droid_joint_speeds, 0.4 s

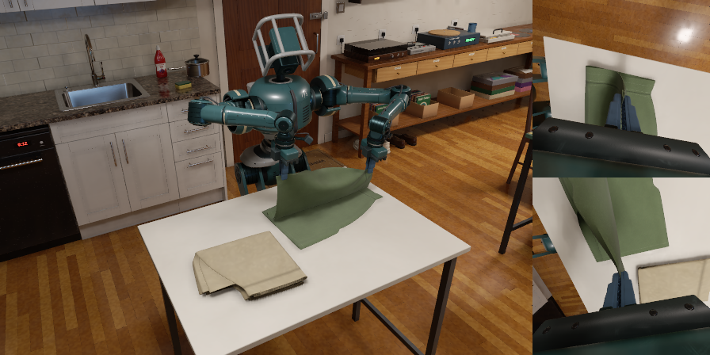R joints 118 44 -110 98 -66 91 -42, 449 -212 1020, -10 0 -99, 99 3 -10, 2. L joints 94 52 -97 112 98 -90 -30, 392 214 911, -15 0 -99, 99 0 -15, 4. Torso joints 354. Base. Camera 1622 -822 1722, -80 37 -47, 44 90 -3

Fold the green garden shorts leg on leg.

[-0.25, -0.29, -0.11, -0.51, 0.02, -0.04, -0.26, 1.00, -0.11, -0.16, -0.03, -0.40, 0.18, -0.11, -0.23, 1.00, -0.001, 0.000, 0.000, 0.000]
